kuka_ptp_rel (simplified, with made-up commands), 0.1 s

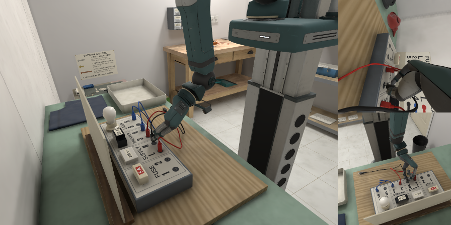R joints -12 68 124 -72 -53, 529 82 99, 59 -36 -72, 61 78 11, 3, tips 15 34 124, 16 59 125, 6 44 73. Torso joints 824. Camera 696 592 461, -34 -81 -47, -91 41 -5

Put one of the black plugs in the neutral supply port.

PTP_REL {A1 -0.03, A2 -0.24, A3 0.27, A4 -0.03, A5 0.03}
GRIP(9.5)
SET_index({index_x -0.1, index_y 1.0, index_z -0.1})
